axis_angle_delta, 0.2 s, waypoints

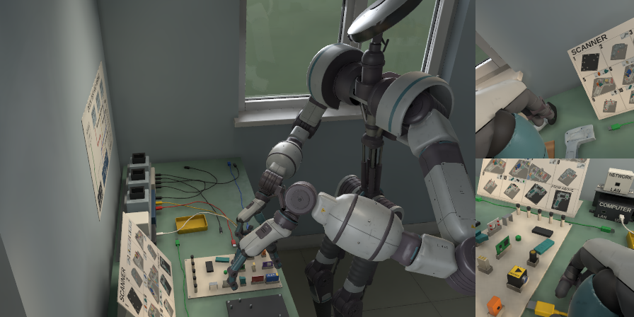R 361 -170 743, 5 41 -91, 98 -21 -4, 13, tips 24 35 133, 26 82 136, 9 55 93. L 604 273 1052, 0 0 -100, -100 0 0, 119, tips 21 14 152, 30 -130 154, 6 -130 154. Base. Camera 1069 1058 1911, -40 -78 -49, -89 46 1

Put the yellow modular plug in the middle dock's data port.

right position: 0.6 0.6 -0.9; rotation: -0.12 0.01 0.99 0.5; gripper: 1.3; thumb: -0.1 0.0 0.0; middle: 0.0 0.0 0.0
left position: 0.0 0.0 0.0; thumb: 0.0 0.0 0.0
base: 0.0 0.0 0.0
